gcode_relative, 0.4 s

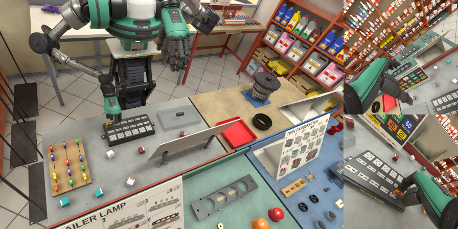R 315 -212 78, -1 -1 -100, 100 -1 -1, 4, tips 15 37 125, 23 56 125, 6 56 125, -10 43 56, -22 42 51. L 490 -84 555, 0 0 -100, -100 0 0, 96, tips 15 12 123, 21 -106 124, 4 -106 125, -13 -107 122, -28 -104 102. Base. Camera 940 -365 871, -52 43 -74, 45 87 19

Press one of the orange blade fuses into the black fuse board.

T1 G91 G1 X0.3 Y0.1 Z-1.3 A0.2 B-0.4 C0.1 S0.0
